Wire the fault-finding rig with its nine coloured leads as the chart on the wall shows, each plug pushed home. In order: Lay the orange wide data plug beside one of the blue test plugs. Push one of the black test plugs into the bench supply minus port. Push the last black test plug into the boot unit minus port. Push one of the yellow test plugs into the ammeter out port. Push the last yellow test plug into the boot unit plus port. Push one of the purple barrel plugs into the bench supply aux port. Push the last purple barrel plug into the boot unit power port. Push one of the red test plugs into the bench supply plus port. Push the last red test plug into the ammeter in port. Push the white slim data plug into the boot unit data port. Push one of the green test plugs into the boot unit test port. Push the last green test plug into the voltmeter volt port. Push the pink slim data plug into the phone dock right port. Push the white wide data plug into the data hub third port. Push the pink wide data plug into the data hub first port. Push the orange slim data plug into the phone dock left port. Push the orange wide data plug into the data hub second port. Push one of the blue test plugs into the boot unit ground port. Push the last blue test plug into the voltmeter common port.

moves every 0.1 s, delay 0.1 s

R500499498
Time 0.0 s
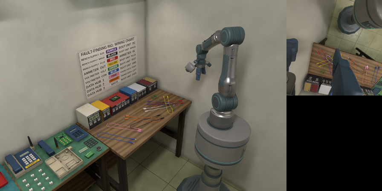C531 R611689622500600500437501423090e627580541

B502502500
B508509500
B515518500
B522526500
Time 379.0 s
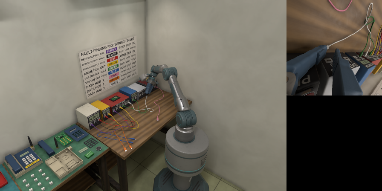C531 R505763697465585460445447436023e555681636

R502498496
hold
hold
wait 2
R500504499512500490500
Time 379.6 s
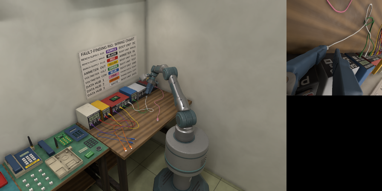C531 R505763696465585460445447436023e555680636

R501510499523500479500
R500509496529500474500
R501509499528500476497
R501504501518499485500
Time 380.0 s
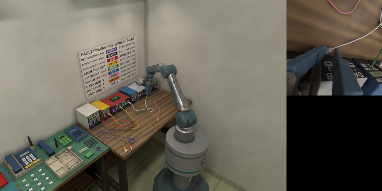C531 R505768696491599489435486425023e547668621

R501500501507499494477
hold
hold
hold
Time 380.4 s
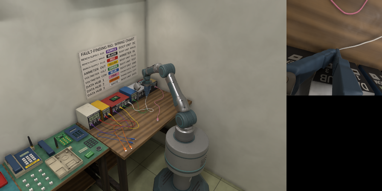C531 R506768697500600500435500424000e546667620

hold
hold
R500499499500500500520
hold
hold
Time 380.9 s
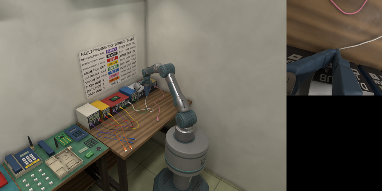C531 R506768697500600500435500424000e546667620

hold
hold
hold
hold
R500498498500505502504
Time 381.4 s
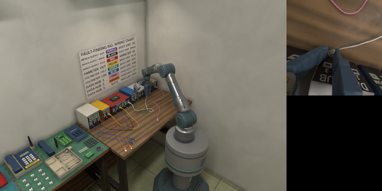C531 R506768697500600500435500424020e546667620

R500498497499511504500
R501498496498516505500
R500498496497520506504
R499498496497524508500
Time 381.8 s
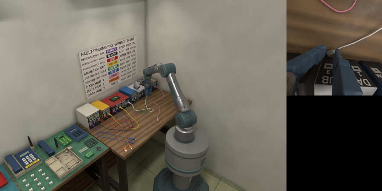C531 R506768696493600498420493440028e548665619

R498498497497526509500
R497498498497526509500
R496498499497525509500
R496498500497524508500
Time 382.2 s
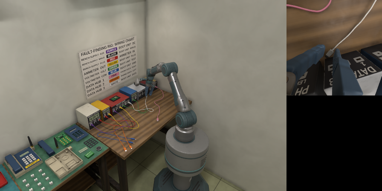C531 R504768695479598498405479475028e552663618

R495498501497523507500
R495498501498519506500
R497497500499514505500
R499497500499509503500
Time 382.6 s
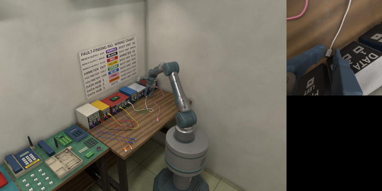C531 R503768696471596501404471502028e554662618

R499499499500505502500
hold
R500498499
hold
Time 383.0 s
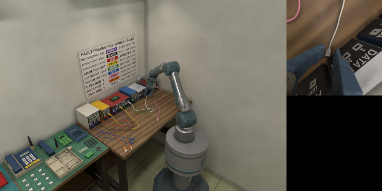C531 R502768696468595503406468508028e554661617

hold
R500504499500499500489
R500509500
R500511500500499500500
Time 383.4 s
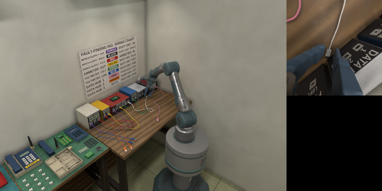C531 R502769696468595503405468507025e554662617

R501510500500499500500
R501509499
R500508499
R500506499
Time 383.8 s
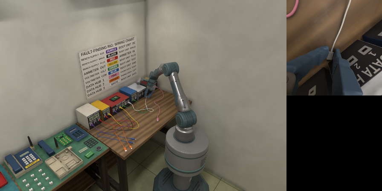C531 R502774697468595502405468506017e554664620

R500504499
R500502498
hold
hold
R500502498500500500496
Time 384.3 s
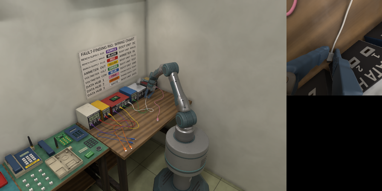C531 R502775697469595503405469506016e553664620

hold
hold
hold
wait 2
R500499498499500500493
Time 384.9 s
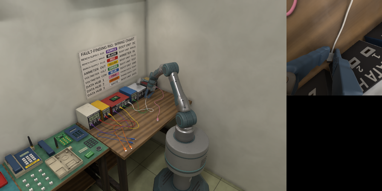C531 R502775697469595503405468506014e553664620

R501496497499499500493
R504492495500495501493
R508488493500490501500
R510486492500483501500
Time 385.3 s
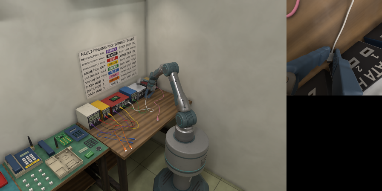C531 R503774696468595501405468503013e554664620

R510487492499477501500
R509486494499473501500
R508486495499470501500
R506485496499470501500
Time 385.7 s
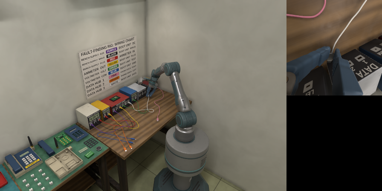C531 R508768693468594489411467469013e556664621

R504486498499472501500
R501490501499476501500
R499496502499480501500
R498498502499485501500
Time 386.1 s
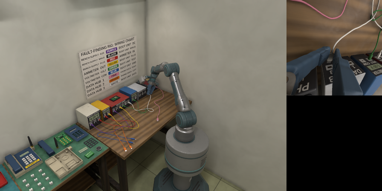C531 R509764693474594477430465438013e555669626

R497498502500490501500
R498499501500495500500
hold
hold
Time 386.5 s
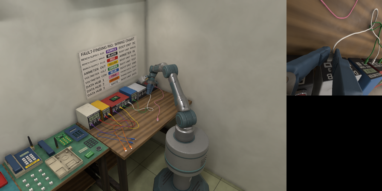C531 R508764694476593473439464429013e554672628

hold
R498498501
R496497502501500500500
R496498502
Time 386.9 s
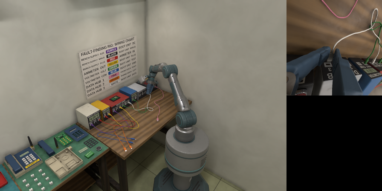C531 R507764695477593473439464430013e553672628

R497498501
R498499501
R498499501
R499499500500500500495
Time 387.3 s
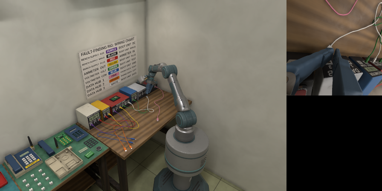C531 R506764696477593473439464429004e553673629

hold
R501498498
hold
hold
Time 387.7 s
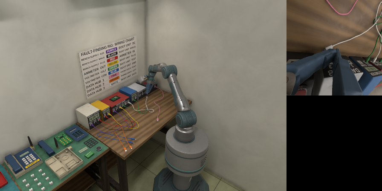C531 R506764696477593473439464429000e552673629

hold
R500500498500505500528
R500500497500511500500
R500501497501516499500
R500501496501520499500
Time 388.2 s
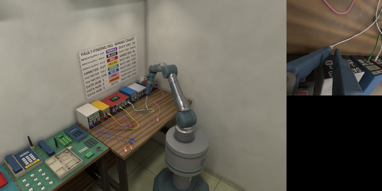C531 R506764696475593475434464434021e553672628

R499502496500523500500
R499502497500525500500
R498502498501525499500
R497502498501525499500
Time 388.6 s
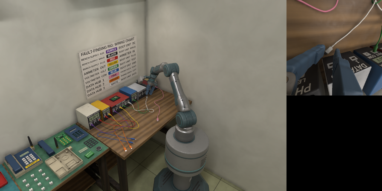C531 R506766695468594486414465463028e555665622

R496502499501524499500
R497502500501522500500
R497501500501518500500
R498500500501514500500
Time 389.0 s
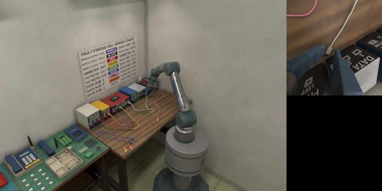C531 R504767695466594496406466491028e556662619

R499500499500509499500
R500500499500505499500
hold
hold
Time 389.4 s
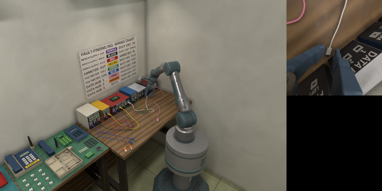C531 R504768695467594502406467506028e555661617

hold
R499503500500500501489
R499508501500499501500
R500511501
R500511500501499500500
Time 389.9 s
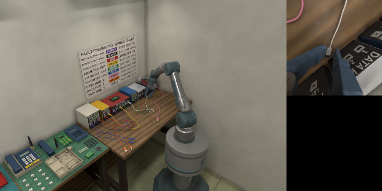C531 R503770696466594502406466505017e555662618

R500509499
R500507498
R500506499
R500505499
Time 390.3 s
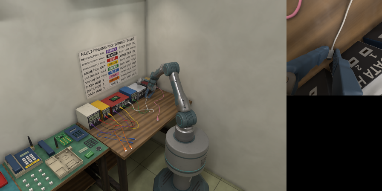C531 R503774696466594502406466504017e554664620

hold
R499503499500500500495
hold
hold
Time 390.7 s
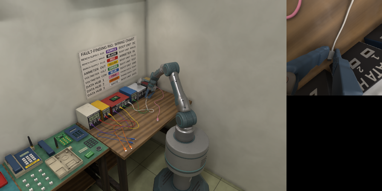C531 R503775696467594502406466504016e554664620

R499502499500500500506
hold
hold
hold
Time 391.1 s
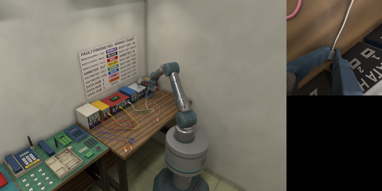C531 R503775696467594502406467504013e554664620

hold
R499499499
R500496498500499500500
R502492497500495501500
R504488496500490501500
R506486496500483501500
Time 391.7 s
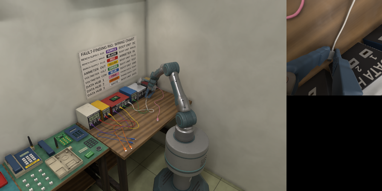C531 R504773695466594500406466497013e555663620

R506487496499478500500
R506487496499474500500
R505486496499471501500
R504485498500470501500
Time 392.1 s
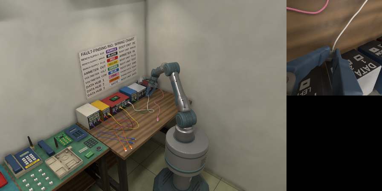C531 R506768694468594487414465463013e556666623

R502486500500472501500
R500491501499476500500
R499495501499481500500
R499498501500486500500
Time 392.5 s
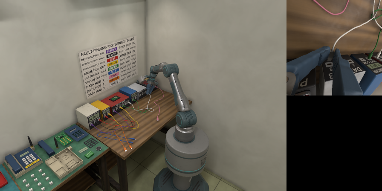C531 R507764695474594476431465437013e554669626

R499498501500490501500
hold
R499499500
R500499499500500500500
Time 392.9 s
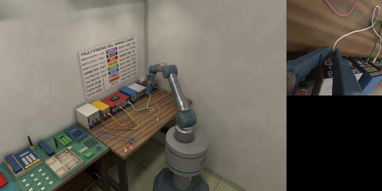C531 R506764696476593473439464429013e553673629

hold
hold
R499498500498500501500
R497498501497500502500
R497499501498500502500
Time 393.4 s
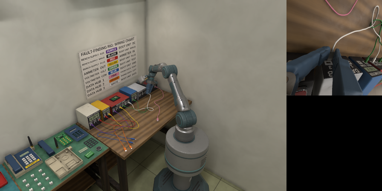C531 R506764696475593471440462430013e553675630

R498498500
R498498500
R498498501
hold
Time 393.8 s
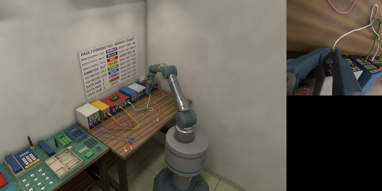C531 R505764697474592470440461430013e553675631

R498499500
R500499499
hold
hold
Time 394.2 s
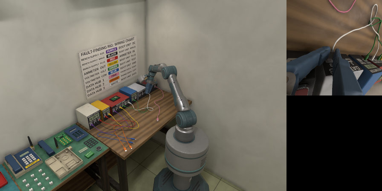C531 R505764697474592470440461430013e552676631

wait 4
R500499499499500500500
R499499499
R499499500
R498499500
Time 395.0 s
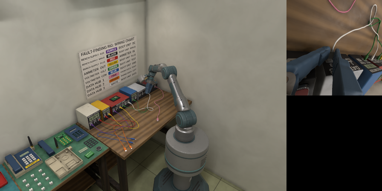C531 R505764697474592469440460431013e552677632

R498499501
R497499501
R500499499
hold
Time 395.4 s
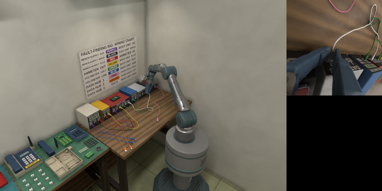C531 R505764697474592469440460431013e552677632

hold
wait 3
R501499498500500500504
hold
hold
